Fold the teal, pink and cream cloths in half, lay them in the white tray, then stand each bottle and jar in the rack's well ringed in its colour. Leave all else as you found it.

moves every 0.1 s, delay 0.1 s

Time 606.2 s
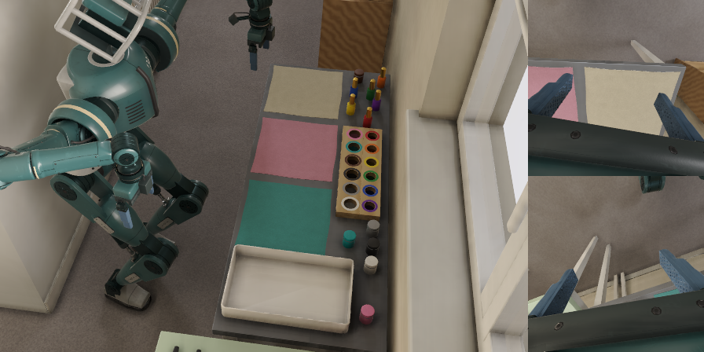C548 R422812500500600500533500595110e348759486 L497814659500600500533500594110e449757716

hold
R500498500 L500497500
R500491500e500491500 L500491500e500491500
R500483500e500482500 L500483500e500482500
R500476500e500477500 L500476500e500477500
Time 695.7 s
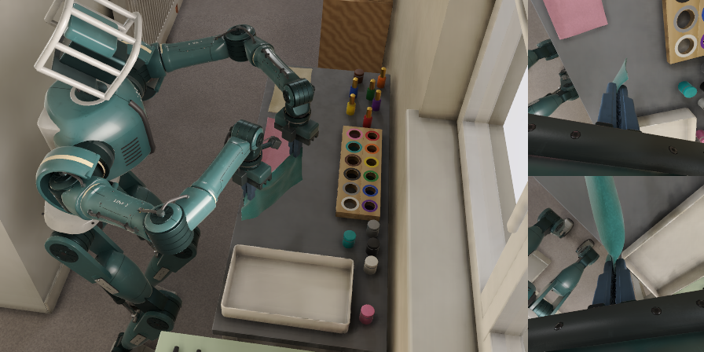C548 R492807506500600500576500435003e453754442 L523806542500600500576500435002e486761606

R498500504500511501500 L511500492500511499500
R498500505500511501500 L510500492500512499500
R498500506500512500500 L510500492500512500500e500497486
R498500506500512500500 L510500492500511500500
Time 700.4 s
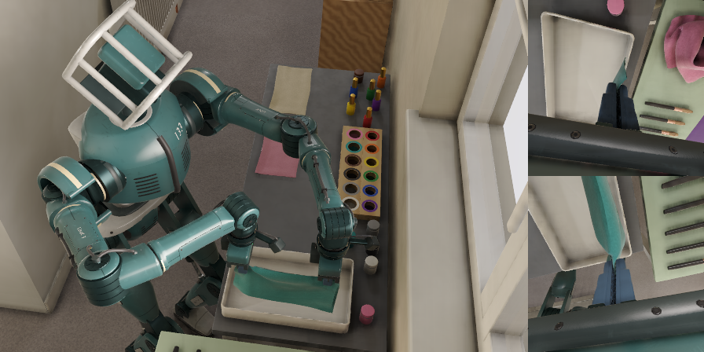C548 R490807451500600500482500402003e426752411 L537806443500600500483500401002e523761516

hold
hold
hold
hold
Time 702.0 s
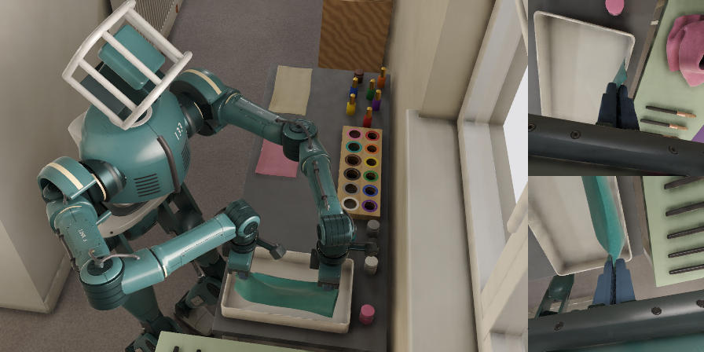C548 R490814450499600500483500401003e427756410 L538814442500600500483500401002e524766516

R501516499500499499500 L500517499500499500500
R501516500499499499500 L501517500499499501500
R501516501498500500500 L501516501
R501516504497500501500 L501516504498500500500
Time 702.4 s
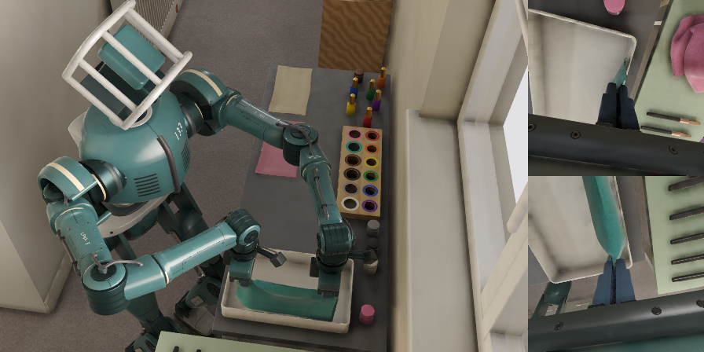C548 R491821450500600499484499401003e428759410 L538821442500600499484499401002e525770516

R501515506497500501500 L501515506496500500500
R501514508496500500500 L502514508495500501500
R502513509495500500500 L502512509495500501500e513506519
R502512510495500501500 L502513510495500501500e513504520
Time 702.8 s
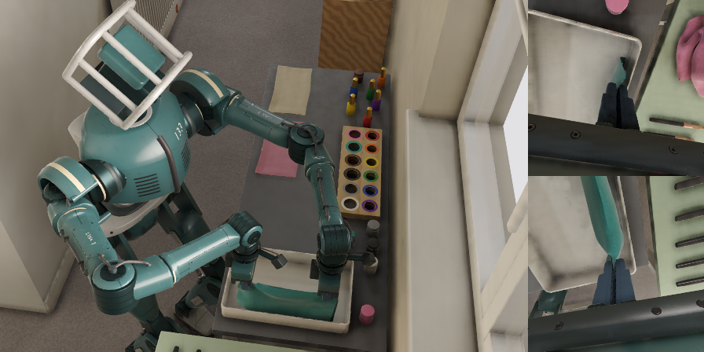C548 R491827452499600494484494401003e432760412 L538827445499600494484494401002e530773524

R502512510495500501500e508502505 L502513511495501501500e512506521
R502511510495500501500e515500511 L502511511495501501500
R502511511494500501500 L502510511495500501500
R502511511494500501500 L502511511494500501500
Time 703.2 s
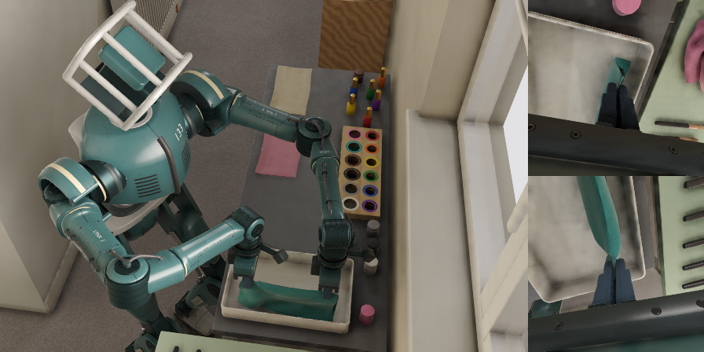C548 R492832457498599486484486402003e439761417 L539832449498599487484486402002e534775533

R502511511495500501500 L502513511495500501500
R502510511495501501500 L502511511495500501500
R501510511495500501500 L502510511495500501500
R501510511495500501500 L502510512495500501500
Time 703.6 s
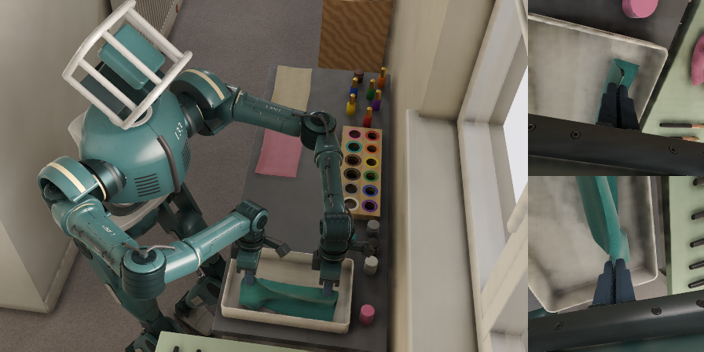C548 R493837462496598479484478404003e445762422 L540837454496598479484479404002e537779542

R502510511495500501500 L502511512495500501500
R502510512495500500500 L502511512495500501500
R502510512494500500500 L502509511495500501500
R502510512494500501500 L502509512495500501500
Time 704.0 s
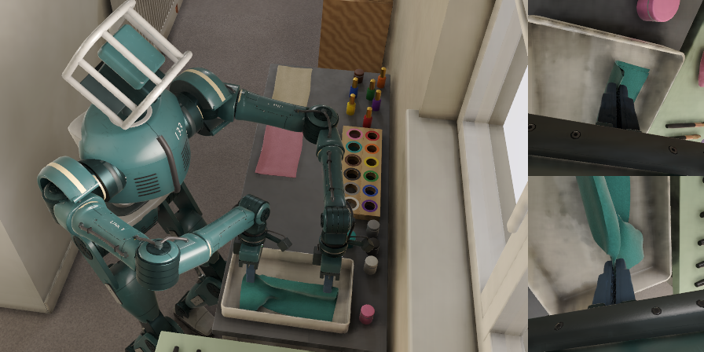C548 R494841467496596471485471405003e451764429 L540841459495596472485471405002e539783550

R502509512495500501500 L503509512495500501500
R502509513496500501500 L503510513495500501500
R502508512496500501500 L502509513495500500500
R502508513495500501500 L502509513495500500500
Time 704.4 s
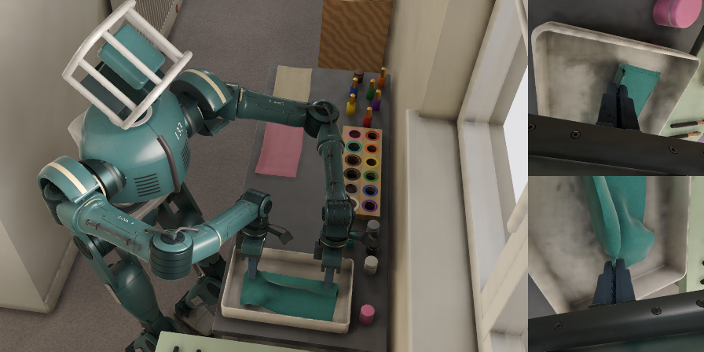C548 R495845472494593465485464408003e456766436 L542845464494593465485464408002e540785559

R502508512495500500500 L502508513495500501500
R502507510496500500500 L502507511
R501505507 L501505507498500500500
R500502504499500500500 L500502503498500500500
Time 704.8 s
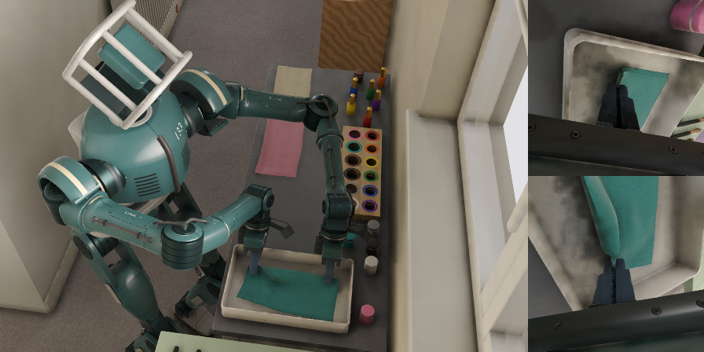C548 R495848477493591459485458410003e460768442 L542848469493591459486459410002e540787566

hold
hold
R500500500
R500500500500500500517 L500500500500500500518
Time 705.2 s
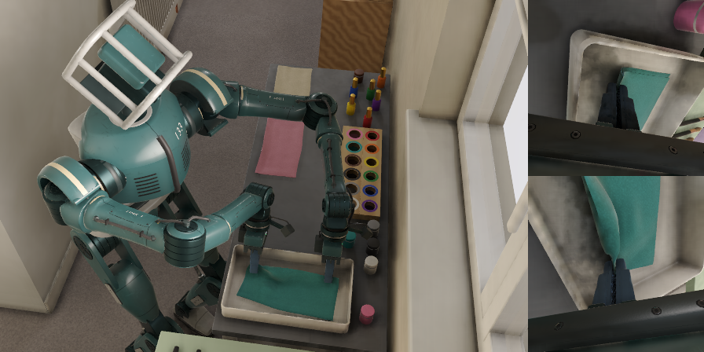C548 R495848477494591458485458411003e460768443 L542848470493591458486458411002e540788567

hold
hold
hold
hold
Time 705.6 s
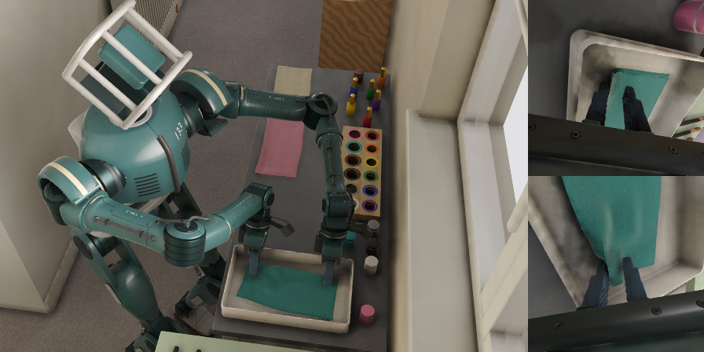C548 R495848477494591458485458411020e460768443 L542848470493591458486458411020e539788567

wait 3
R501496505 L501496504501500500500
R502491509501500501500 L502491508502501500500
R502484512505500500500 L502483511505501499500
R502479512508500499500 L502479512508500499500
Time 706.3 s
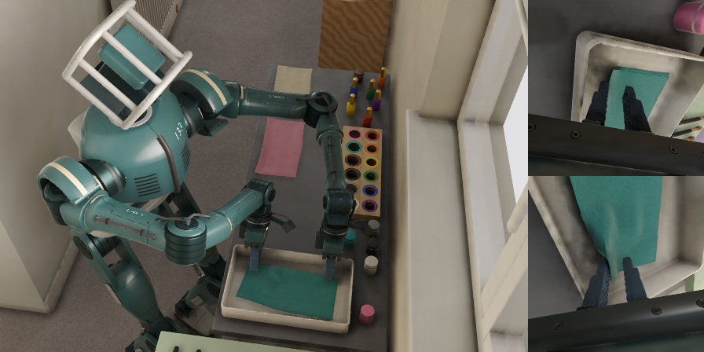C548 R496845480493592461485460409020e460767443 L543845473493592461485461409020e540785568

R501476509511500498500 L501475509511499499500
R500475506513499498500 L500474507513499498500
R497476499514498498500 L498475502514498498500
R495479494514497498500 L496478499514497498500
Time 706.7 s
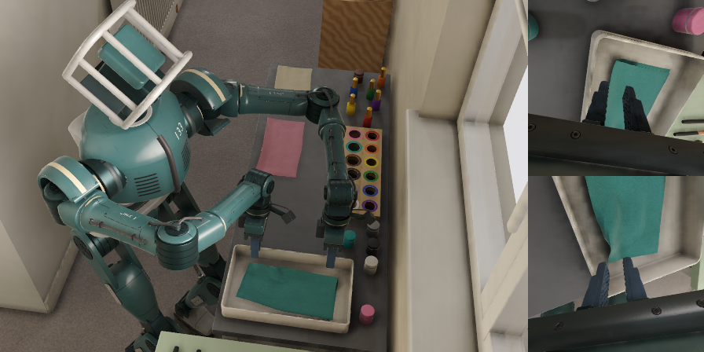C548 R496834483496597478486478404020e455763435 L543834476497598478485478404020e541779563

R494480492514497498500 L495480497514497499500
R494481491513496499500 L494481496513497499500e498482472
R495484493510497499500 L495484497511497499500
R497488495507498499500 L497488498508498499500
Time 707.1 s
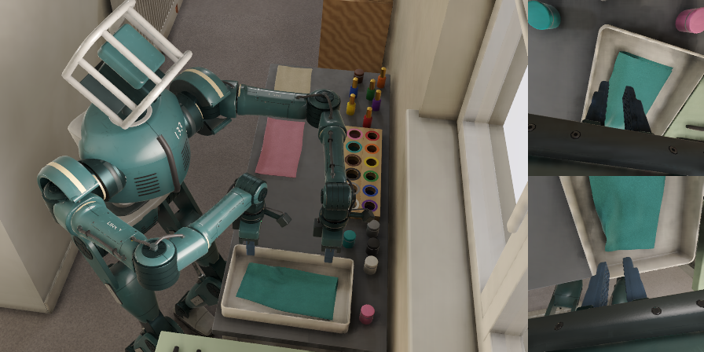C548 R494827479499600495490495401020e448762426 L541827474499600495489495401020e540773554

R498494498504499500500 L498494499
hold
R500500500
R500500500500500500500
L500500500
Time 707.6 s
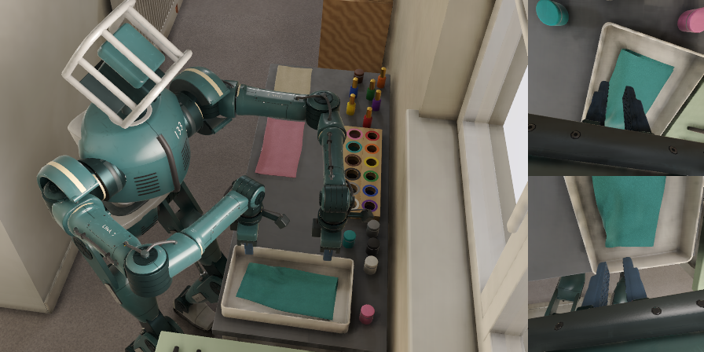C548 R493825479500600500491500400020e445762422 L540825474499600500490500400020e540771549

B498502503
B495506507
B492511511
B489515515
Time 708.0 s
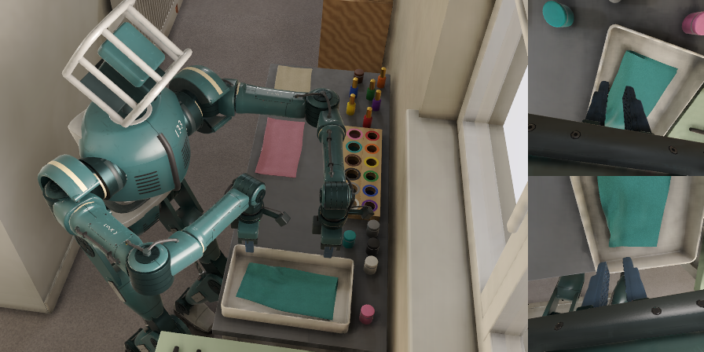C548 R494825483500600500493500400020e446762425 L541825479499600500492500400020e539771555

B486519520
R500500500 B483523525
B481526528
B478529531
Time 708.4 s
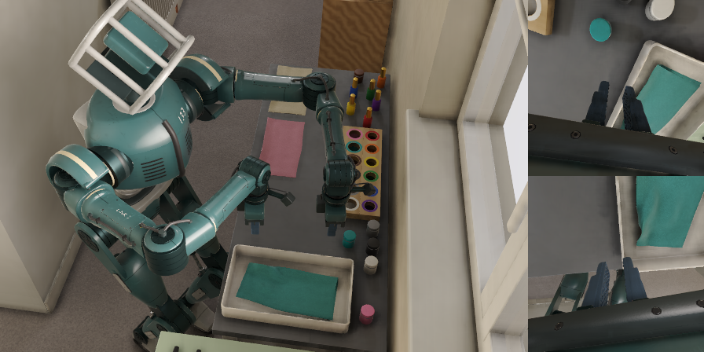C548 R498825500500600500500500400020e454762439 L545825500499600500499500400020e538771575

B476531534
B474534537
B472535539
B471537540
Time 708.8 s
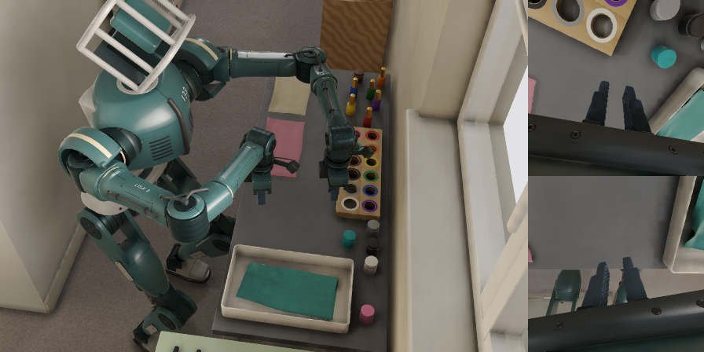C548 R500825526500600500511500401020e464762461 L548825531499600500510500400020e532771605

B471537541
B471538542
B471537541
B472537540
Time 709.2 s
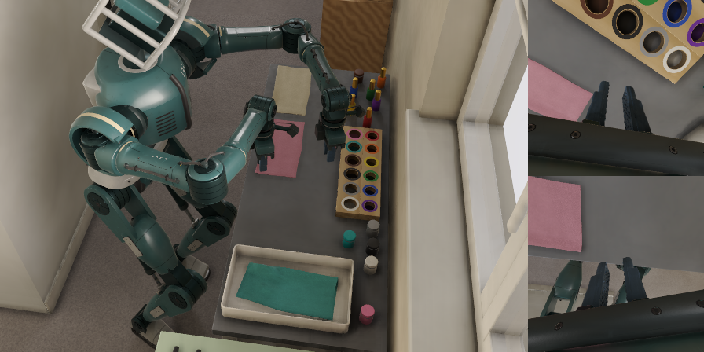C548 R500825553500600500521500402020e470762481 L547825563500600499520500402020e525771630

B473535538
L500500500501500500500 B474533537
B475532535
R500500500 B478529532
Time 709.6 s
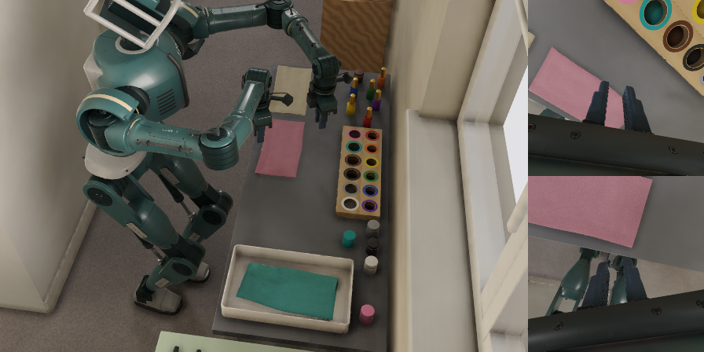C548 R497825584500600500533500406020e476762512 L542825600500600500532500405020e510771668

B481526528
B483522524
B486519520
B489515516
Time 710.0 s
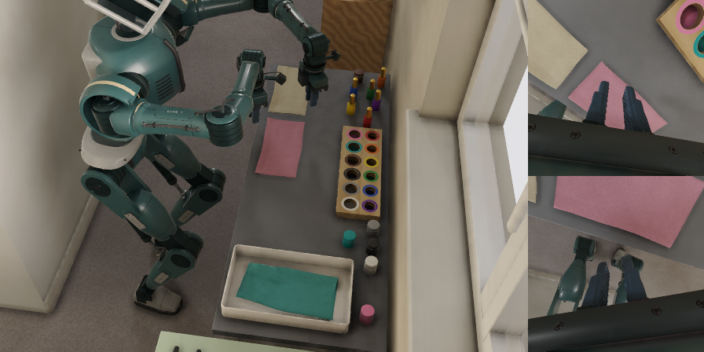C548 R493825602500600499540499408020e478762529 L536825621500600500539500408020e499771687

B492511512
B495507507
hold
hold
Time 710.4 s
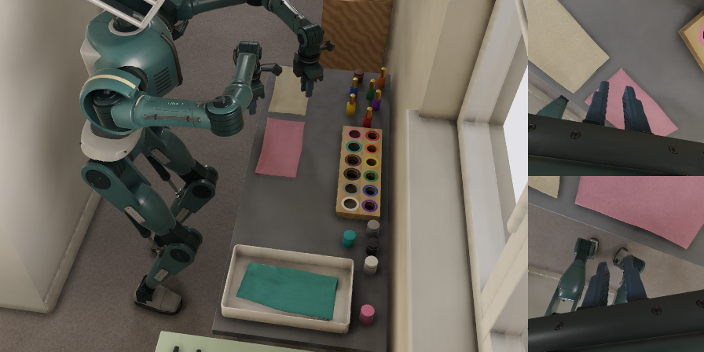C548 R491825608500600499542499409020e478762535 L534824628500600500541500409020e496771693

hold
hold
hold
R500500495500497500510 L497500500500497500510
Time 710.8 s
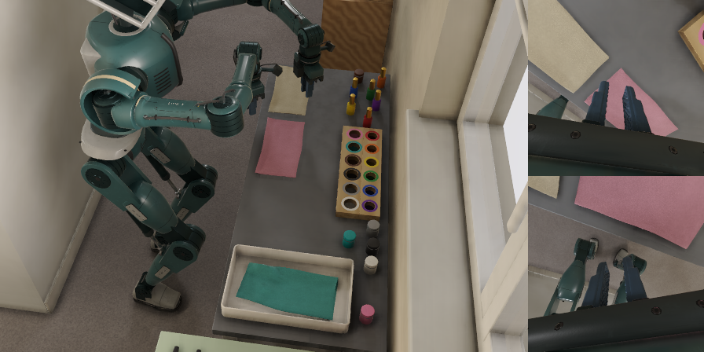C548 R491825608500600500542500409020e478762534 L534825628500600500541500409020e496771692

R500501490500493500500 L494501500500493500500
R501501484500489500500 L491501500500488500500
R502501480500485500500 L489502500500485500500
R502502477500484500500 L487503499500483500500
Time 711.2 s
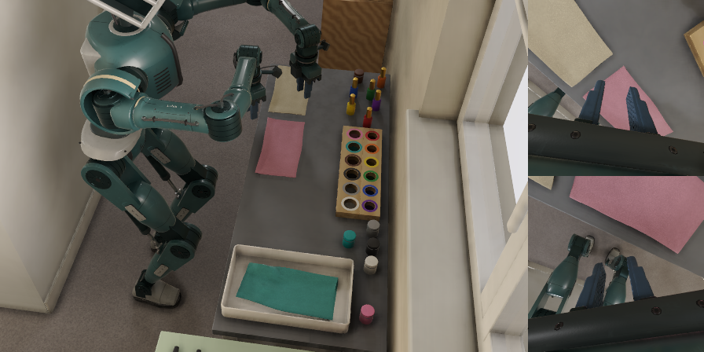C548 R492825603500600500553500415030e477762531 L531825628500600500553500415030e496771693

R502503478500484500500 L486503498500483499500
R502504478500484500500 L485504498500484500500
R503505479500483500500 L484505498500484500500
R504506479500483500500 L484506497500483500500
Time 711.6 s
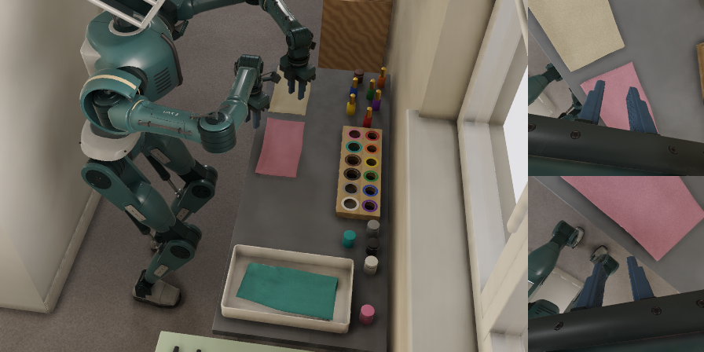C548 R493827592500600500574500433030e473764520 L525827627500600500574500432030e495772696

R505506480500484500500 L484506497500483500500
R505507480500484500500 L483507496500484500500e499500503
R505508481499483500500 L483508495500484500500
R506509482499483500500 L482509494500483500500
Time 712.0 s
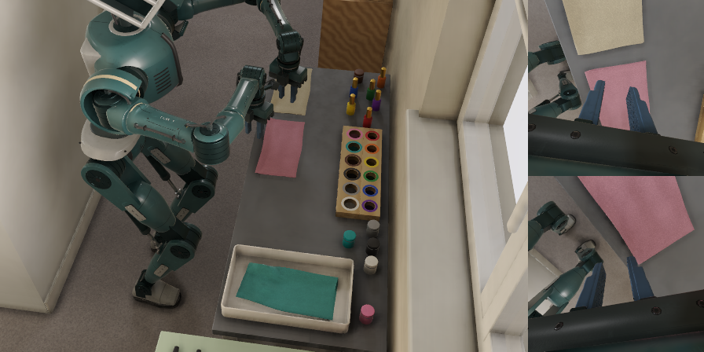C548 R495830584500600500588500453030e469766513 L517830625501600500588499453030e494773697

R507509484500484500500 L482510494500483501500
R507510484500484500500 L481511493500484500500
R507511484500484500500 L481511492500484500500
R506509487500487500500 L485509493500487500500
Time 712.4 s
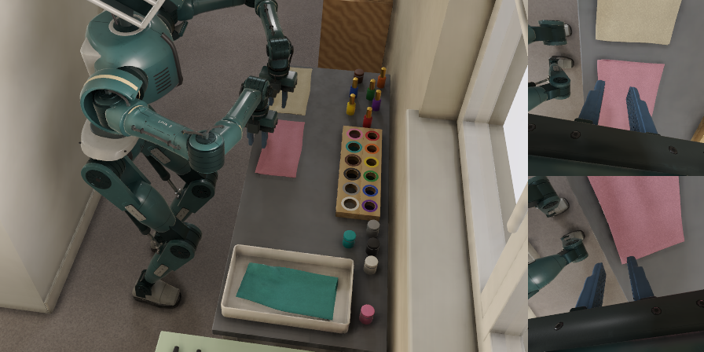C548 R498834577500600500597500475030e466769509 L509834623500600500597500475030e495775696

R504506491500491500500 L490507495500491500500
R502503496500495500500 L494504498500495500500
hold
hold
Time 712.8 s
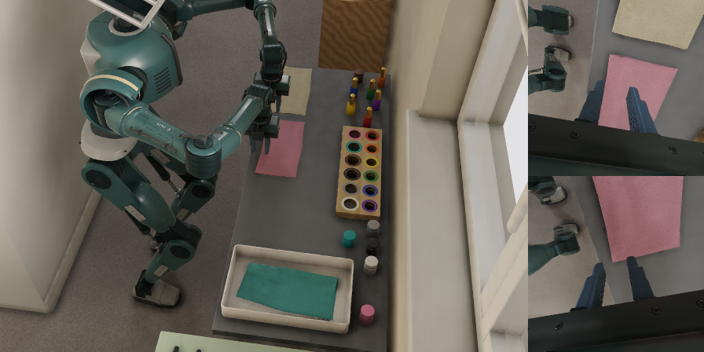C548 R499836574500600500599500484030e466770508 L506836621500600500599500484030e495777695

hold
hold
R500504500500500499503 L500504501
R500509501 L499509501500500499500
R500514501499500498500 L498515501499500498500
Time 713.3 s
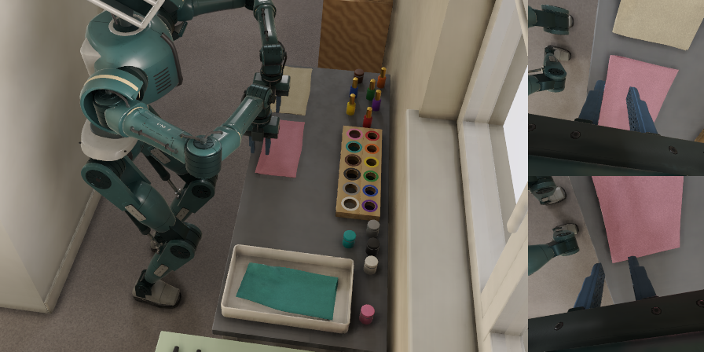C548 R499838575501600500599499484033e466771508 L506838622501600500599499484030e495777696

R501518501499500498500 L498518501499500497500
R501520501499500497500 L498520502
R501520501 L498519502500501498500
R500520500500500498500 L499519501e499505502
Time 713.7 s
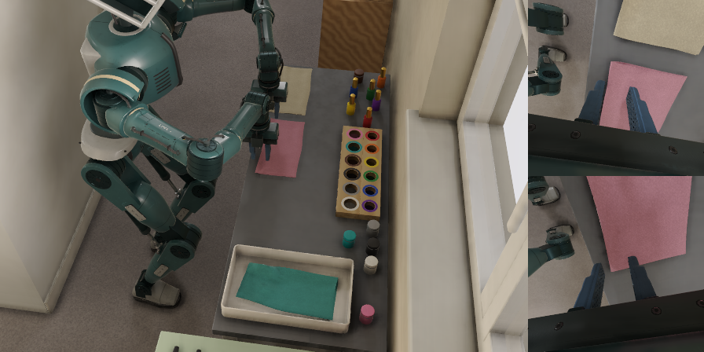C548 R499846575504600499599496484033e466775509 L505846622504600499599496484030e494781697

R500519500 L499518501500500499500
R500516500 L500515500
R500512500 L500511500
hold
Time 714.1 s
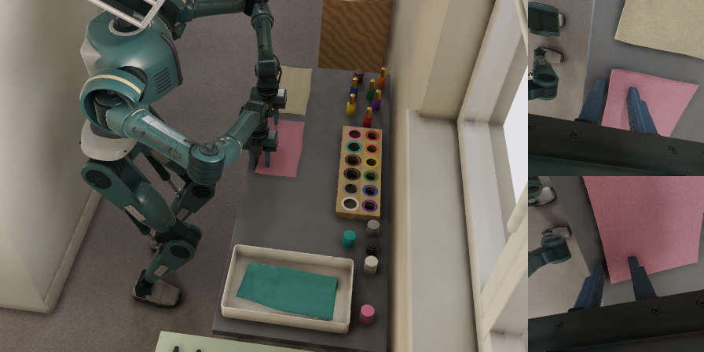C548 R499852575505600499599494484033e466778509 L505851622505600499599495484030e494783696

R500502500
Re501496501
L500500500
hold
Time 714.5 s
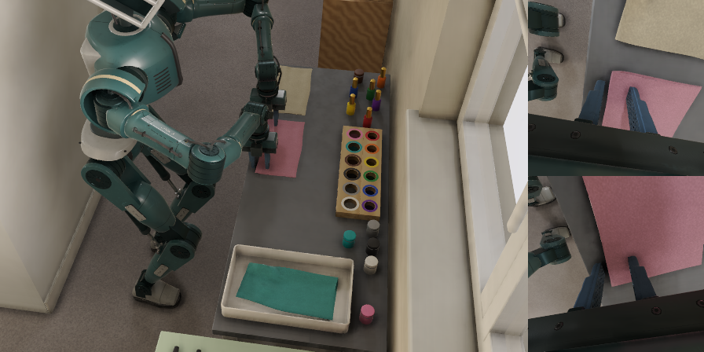C548 R499853575506600499599494484033e467777509 L505852622505600499599495484030e494784696

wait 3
R500501500 L500501500
R500502500 L500502500
R500503500 L500503500
R500503500 L500503500
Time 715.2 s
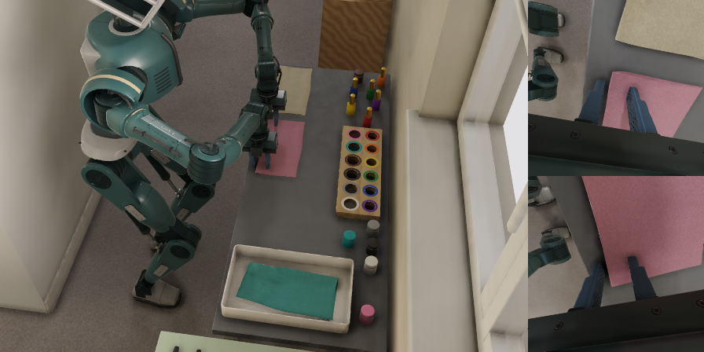C548 R499853575505600499599494484033e467778509 L505853622505600499599495484030e494784696

R500503500 L500503500
hold
hold
R500503500500500501467 L500503500500500500470
hold
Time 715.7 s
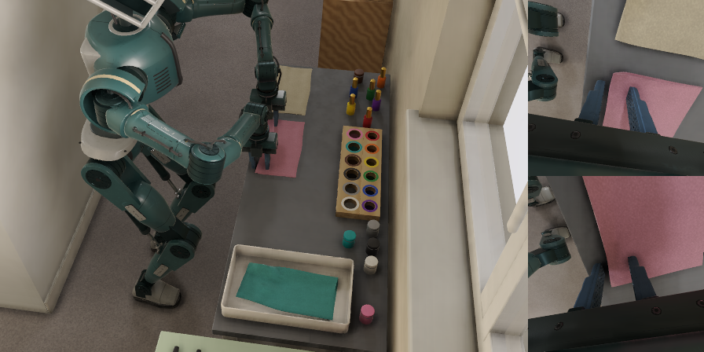C548 R499854575505600499599495484029e467778510 L505853622505600499599495484028e494784696

hold
R499503500500500500500
R500503499
L498503501
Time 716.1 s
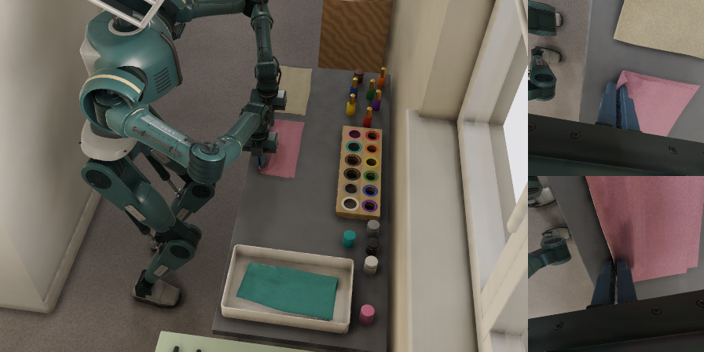C548 R500853576506600499599494484003e467778510 L505852622506600499598494484002e494784696

hold
R498503498
hold
hold
R498504498
hold
hold
hold
R498503498
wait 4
R498504498
hold
L498504501
hold
hold
R499498497500501502500 L500499501501500502500
R499492497500501503500 L501493500501500503500
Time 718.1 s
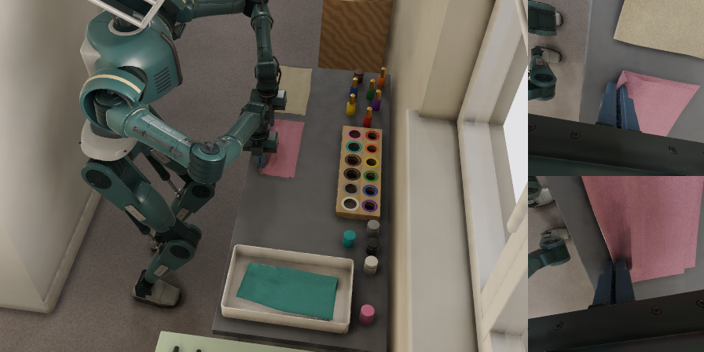C548 R499853576506600499599494484003e467778510 L505852622506600499598494484002e494784696

R501485497500500503500 L504485499501500503500
R503478497500500503500 L506479500501500503500
R503475497500501503500 L507476500501500504500
R503476497500500503500 L506476500
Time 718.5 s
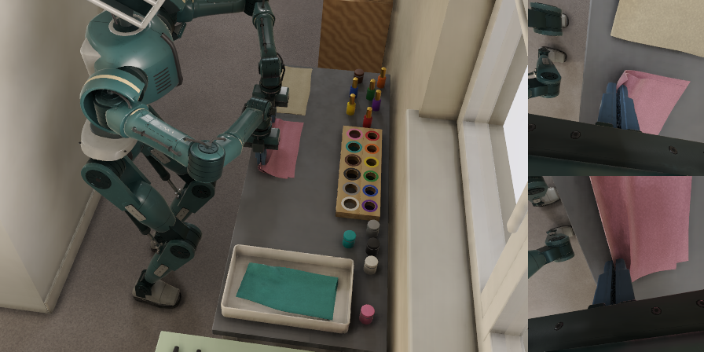C548 R500847575502600500599498484003e466775509 L507847622502600500599498483002e494782696

R504475497500500502500 L506476500501499502500
R505475497 L506476500
R505475497 L506475500
R505476497 L506476500
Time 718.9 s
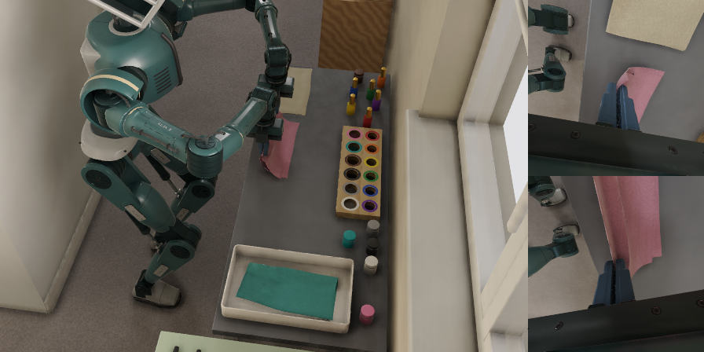C548 R502837574499600501599501484003e466770508 L509837621498600500599502484002e495777695

R505476497 L506476500
R505476498 L506476500
R505476498499501501500e500494501 L507476500500501500500e501485498
R503476498499503500500e500486503 L509476500500503500500
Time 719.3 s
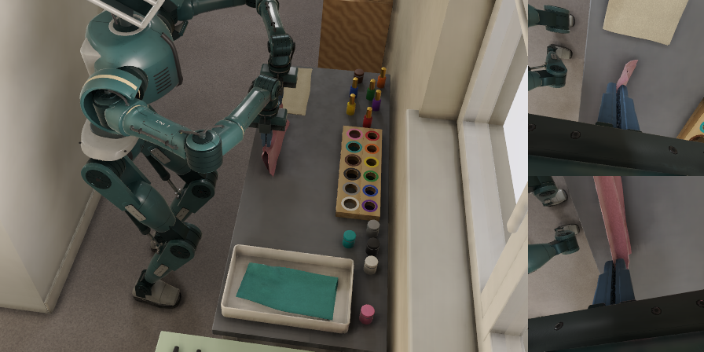C548 R504826574499600501599501483003e466766509 L512826621499600500599501484002e495773694

R501478499499506500500 L511478499500506500500
R500479499499508500500 L513478499501508500500
R500480500499509501500 L515479498501509500500
R500481500499510501500 L516481498501509499500
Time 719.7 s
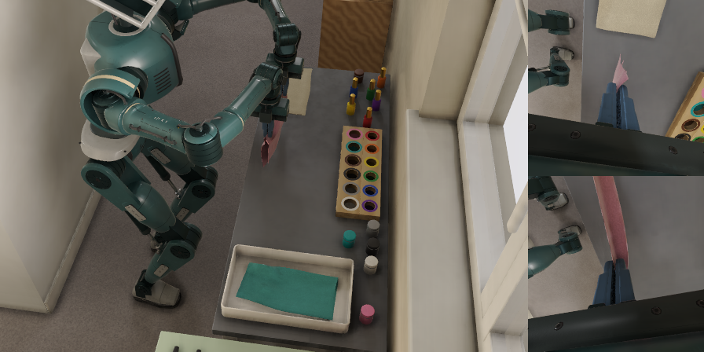C548 R505817574499600501597501476003e466761509 L516817620498600500597502476002e496767692

R500484500499511500500 L516484497500510499500
R500487501500511500500 L517487497500511500500
R500490501500511500500 L518490496501512500500
R500493501499512500500 L518492496501512499500
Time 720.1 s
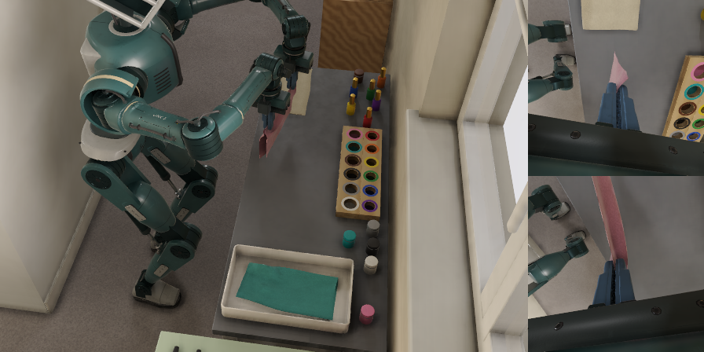C548 R505809575499600501592501460003e466757510 L524809618498600500592502461002e497764687

R499495501499512500500 L518494495500511499500
R499495501499512501500 L517496493500511499500
R498497500500512501500 L516498492501512499500
R497499500500512500500 L514498492501512499500
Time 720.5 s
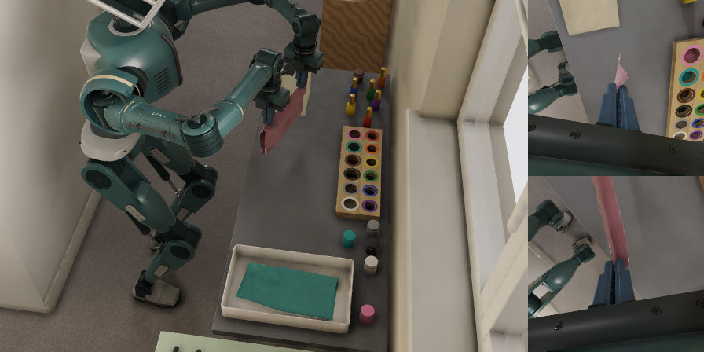C548 R505807575499600500584501445003e466755511 L530807615498600500584502446002e499763681

R496500500500512500500 L513499491500511499500
R496500501499512500500 L513500491500511499500
R496500502499512501500 L512501491500512499500
R496501503499512501500 L512500492501512499500
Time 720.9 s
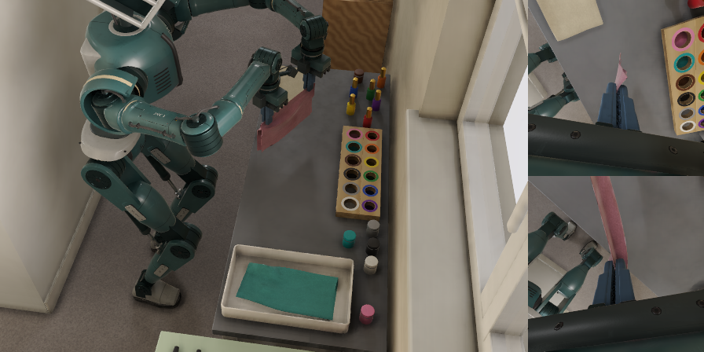C548 R504806576500600501573501432003e465754511 L535807611498600501574501432002e499763674

R497501504500512501500 L512500493501512499500
R497501505500511500500 L512500493500511499500
R497500506500511500500 L512501493500511499500
R497500506499512500500 L511501493500512499500e500497487
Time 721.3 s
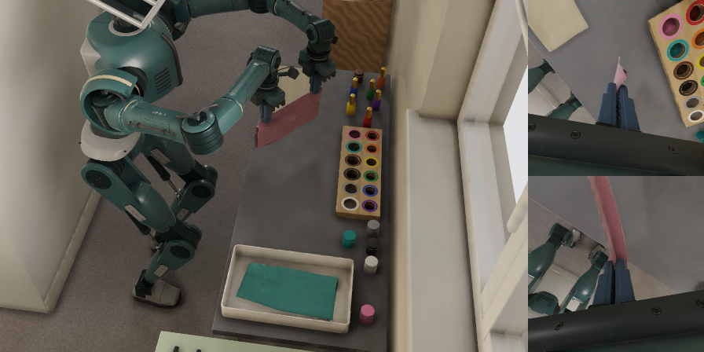C548 R503807578500600501561501421003e466754512 L540807607499600501561501421002e500763668

R498501507500512501500 L511500493501512499500e499496486
R499501507500512501500 L512499492501511499500e499498483
R499501507500512501500 L511500491500511499500e499499484
R499500507500511500500 L510501492500511499500e499499485
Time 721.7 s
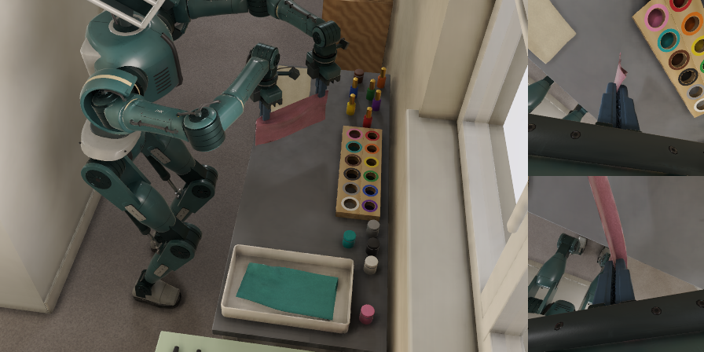C548 R503807581499600501546501411003e467753514 L544807604499600501547502412002e500762662

R499500507500509500500 L509500494500510499500
R499500505499507500500 L507500495500507499500
hold
hold
